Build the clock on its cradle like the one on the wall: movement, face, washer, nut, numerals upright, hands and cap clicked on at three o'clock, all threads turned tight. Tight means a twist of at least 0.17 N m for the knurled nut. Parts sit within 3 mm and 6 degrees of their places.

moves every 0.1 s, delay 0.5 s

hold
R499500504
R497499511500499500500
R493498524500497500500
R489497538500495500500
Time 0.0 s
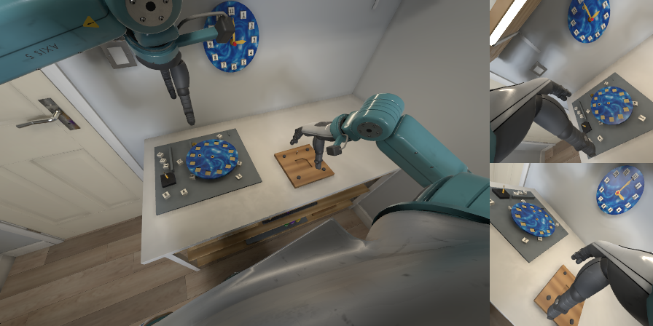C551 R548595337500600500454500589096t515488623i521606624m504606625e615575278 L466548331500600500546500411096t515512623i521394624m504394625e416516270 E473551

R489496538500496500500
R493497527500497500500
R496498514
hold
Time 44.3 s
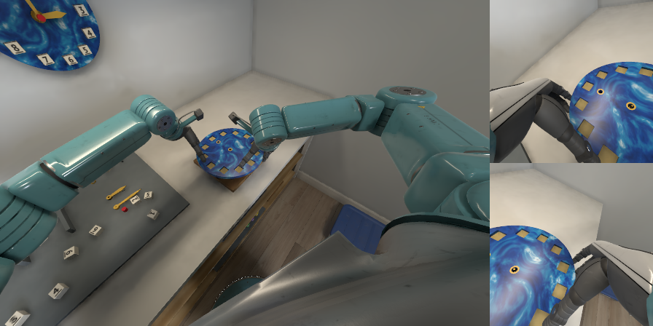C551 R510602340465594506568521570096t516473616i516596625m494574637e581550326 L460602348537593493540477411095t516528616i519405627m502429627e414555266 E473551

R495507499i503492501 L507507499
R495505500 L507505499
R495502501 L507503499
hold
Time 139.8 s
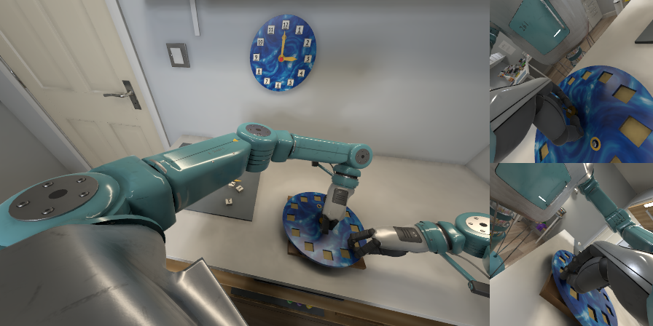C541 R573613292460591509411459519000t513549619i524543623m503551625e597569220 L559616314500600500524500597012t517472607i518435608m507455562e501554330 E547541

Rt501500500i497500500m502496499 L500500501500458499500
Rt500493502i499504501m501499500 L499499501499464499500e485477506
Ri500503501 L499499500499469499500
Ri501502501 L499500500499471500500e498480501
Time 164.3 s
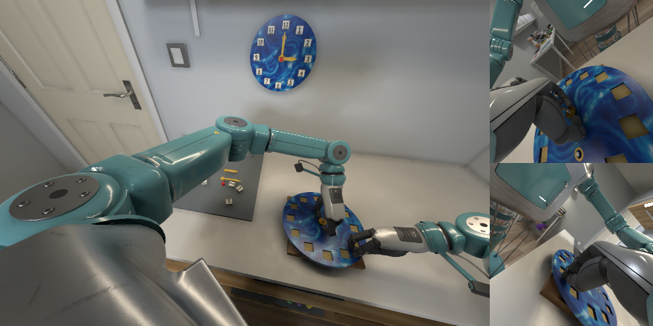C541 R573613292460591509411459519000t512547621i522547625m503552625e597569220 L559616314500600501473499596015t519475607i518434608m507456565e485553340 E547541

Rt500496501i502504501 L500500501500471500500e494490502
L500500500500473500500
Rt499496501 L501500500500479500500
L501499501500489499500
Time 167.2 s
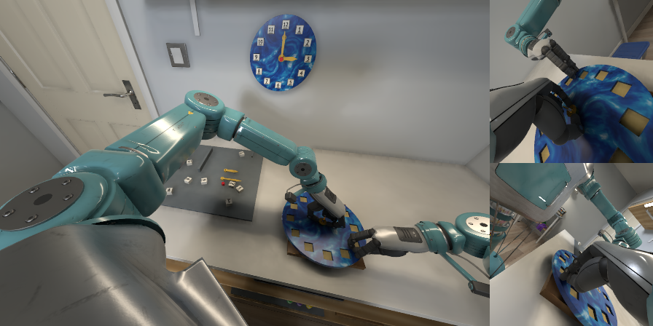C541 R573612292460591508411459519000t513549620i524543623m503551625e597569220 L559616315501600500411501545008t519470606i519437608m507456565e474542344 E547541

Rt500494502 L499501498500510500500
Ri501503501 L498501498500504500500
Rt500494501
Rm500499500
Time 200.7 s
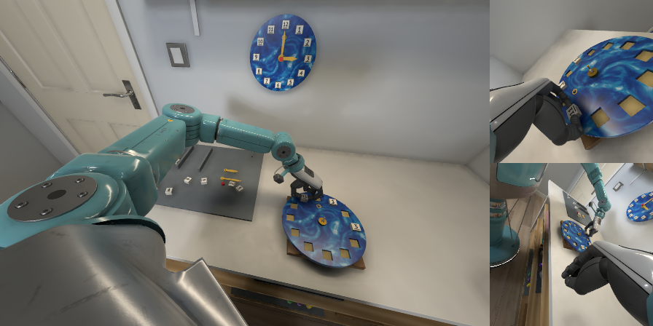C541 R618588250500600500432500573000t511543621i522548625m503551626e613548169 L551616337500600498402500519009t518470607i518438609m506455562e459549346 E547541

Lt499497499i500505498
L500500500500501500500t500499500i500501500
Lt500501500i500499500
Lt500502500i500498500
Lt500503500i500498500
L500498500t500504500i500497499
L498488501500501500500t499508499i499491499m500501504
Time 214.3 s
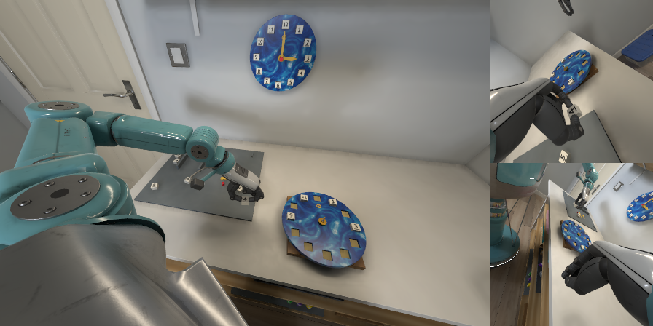C541 R618588250500600500432500573000t511543621i522548625m503551626e613548169 L510603322499600501400499508008t518470607i518438609m507456563e416543334 E547541

L563500479500503499500
L562501479500503499500
L560504480500503499500
L553512482500503499500
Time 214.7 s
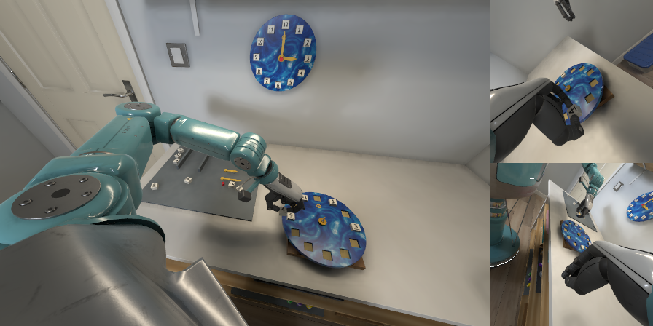C541 R618588250500600500432500573000t511543621i522548625m503551626e612548169 L534603314500600500401500512008t518470607i518438609m507456563e447548345 E547541

L543520486500502500500e542510484
L527519492e525508488
L512513497500501499500e510506494
L503507500
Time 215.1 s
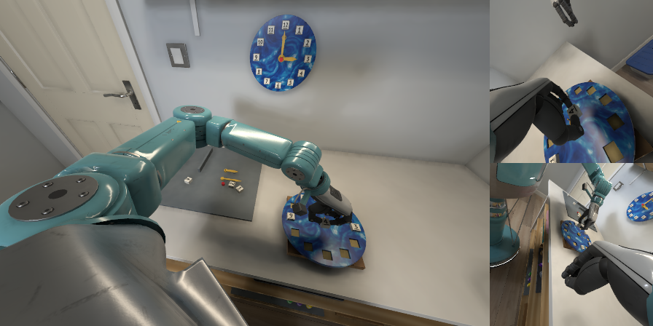C541 R618588250500600500432500573000t511543621i522548625m503551626e613548169 L564604304500600500401500517008t518470607i518438609m507456563e477551343 E547541

hold
hold
hold
hold
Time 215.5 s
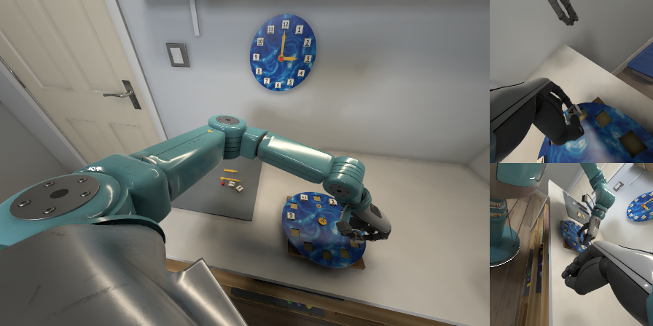C541 R618588250500600500432500573000t511543621i522548625m503551626e612548169 L577610299499600500402499519008t518470607i518438609m507456563e489554337 E547541

L500503501500500501500
L500506501500500502500
L500508500
L500509500
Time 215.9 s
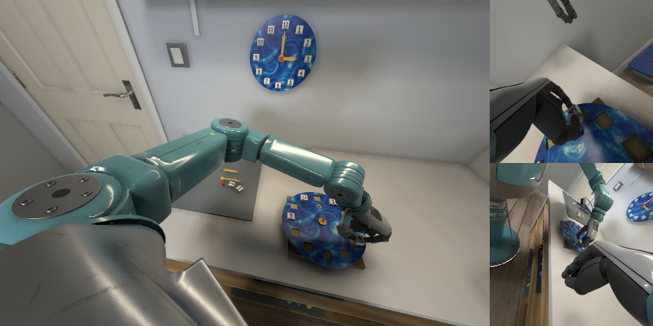C541 R618588250500600500432500573000t511543621i522548625m503551626e613548169 L577611300500600500402500519008t518470607i518438609m507456563e489555337 E547541

L500507500
L500505500
L500503500
hold
hold
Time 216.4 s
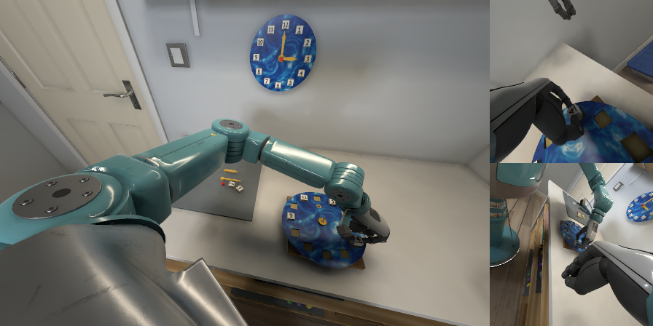C541 R618588250500600500432500573000t511543621i522548625m503551626e613548169 L577614300498600500402498519008t518470607i518438609m507456563e489556337 E547541

hold
hold
L500500500500501500500t499497498i500505498m500499500
L500500500500502500500t501500500i500501500m500500499
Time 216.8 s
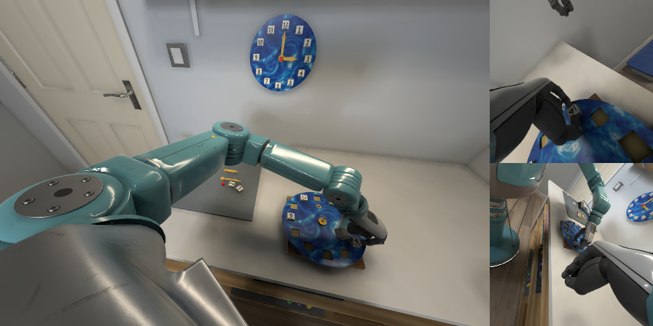C541 R618588250500600500432500573000t511543621i522548625m503551626e613548169 L577616300498600500402498519008t518470607i518438609m507456563e489557337 E547541

Lt500501500i500499500m500501500
Lt500502500i500498500m500501500
Lt499503500i500498500
L500498500t499504500i500497499
L498488501500499500500t499508500i499491499m500500504
L494478504500497500500i499491499m500500507
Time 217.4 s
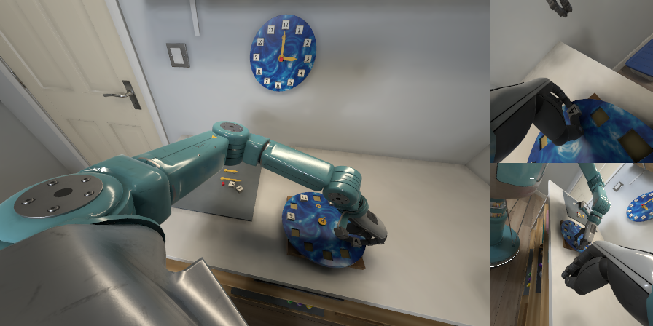C541 R618588250500600500432500573000t511543621i522548625m503551626e613548169 L577616300498600500402498521009t518471607i518437609m507456563e489557337 E547541

L481472512500491500500m500500508
L468471521500485500500m500500506
L455481528500479500500m500500505e455488517
L448492533500475500500e447493514
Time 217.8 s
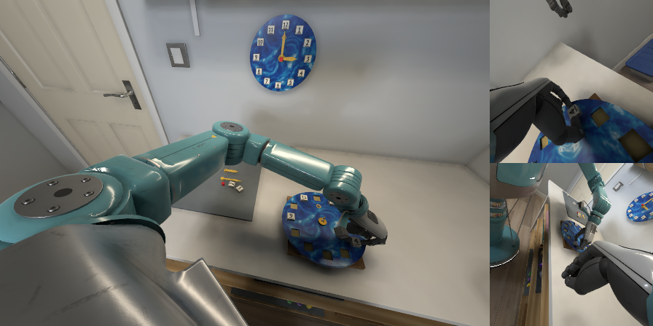C541 R618588250500600500432500573000t511543621i522548625m503551626e612548169 L577614300498600500402498520016t517476607i518433608m507457563e489556337 E547541

L445499535500473500500e443498510
L444501535500473500500e443498505
L443501535500473501500
L444500535500473501500
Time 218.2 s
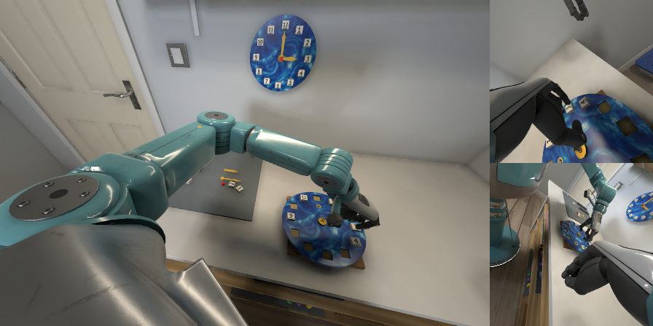C541 R618588250499600500432500573000t511543621i522548625m503551626e613548169 L564603308499600500400499500024t517480607i517426608m507457572e476551343 E547541

L444501535500474501500
L444501536500474500500
L444501536500473500500
L444501535501473501500
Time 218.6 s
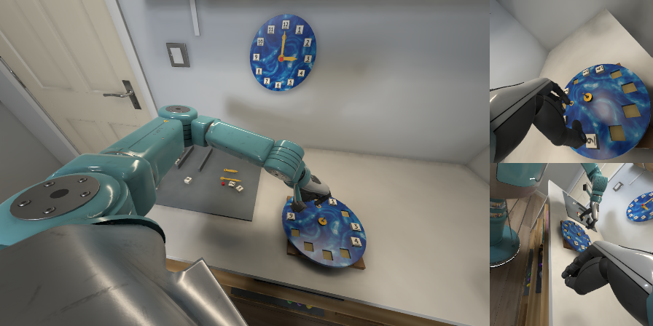C541 R618588250499600500432500573000t511543621i522548625m503551626e613548169 L537602325500600499410500456024t517480607i517426608m507457574e451549346 E547541

L444503535501474501500
L446506534500474501500
L452516530500477501500
L460525525500481501500
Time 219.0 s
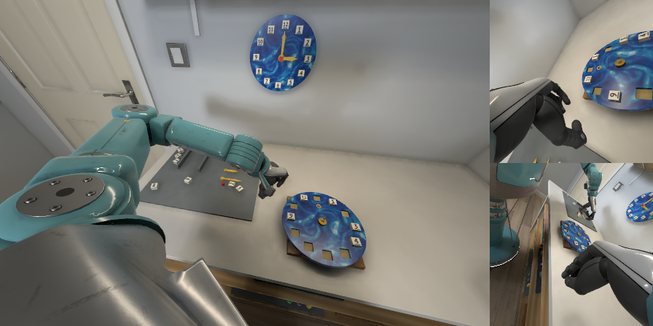C541 R618588250499600500432500573000t511543621i522548625m503551626e613548169 L513603340501600499435500424024t517480607i517426608m507457574e427547340 E547541

L475523516500488500500
L488515507501494500500
L496507502
hold
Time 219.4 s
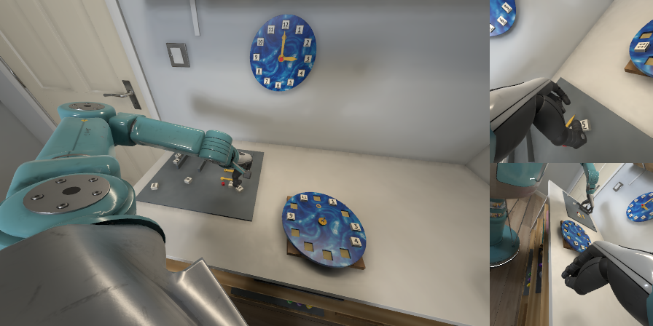C541 R618588250500600500432500573000t511543621i522548625m503551626e613548169 L491608354500600499465500406024t517480607i517426608m507457574e411542331 E547541

hold
hold
hold
L501506500t500494500i500505500
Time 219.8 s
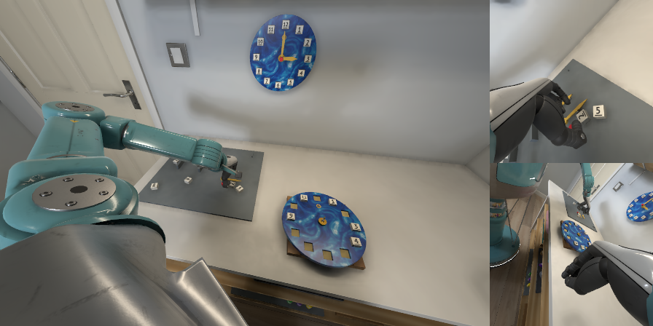C541 R618588250500600500432500573000t511543621i522548625m503551626e613548169 L486613357500600500474500404024t517480607i517426608m507457574e409542330 E547541

L502512500499501500500
L502515500i500505500
L501515500500501500500i500505500
L500512500t500499499i500505500
L500509500i501505500
Lt501498500i501505500
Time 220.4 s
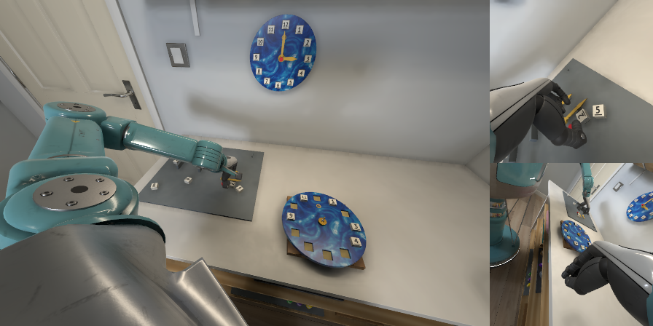C541 R618588250500600500432500573000t511543621i522548625m503551626e613548169 L486616357500600500473500404018t517477607i517430608m507457574e410543330 E547541

L500501500t501497500i501505500
Lt500496500i500505500
L500499500t500500499i500501499
L500493500t500498499i500503498m500500499
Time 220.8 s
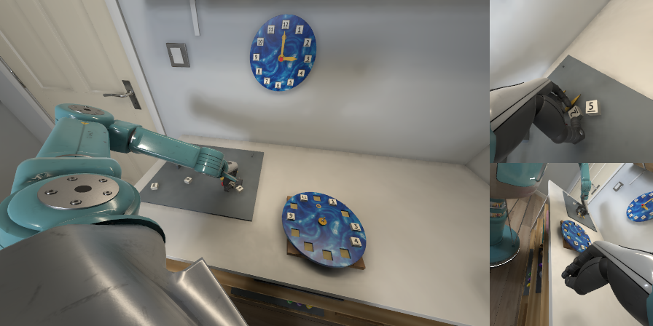C541 R618588250500600500432500573000t511543621i522548625m503551626e613548169 L486621357500600500472500404013t517474606i517435608m507457574e411544331 E547541

L501485500t500495498i501505497m500500497
L507470498500503500500t500493498i501507497
L515459494500507500500m500500497
L532463488500514500500t501493497i502509496m500500497
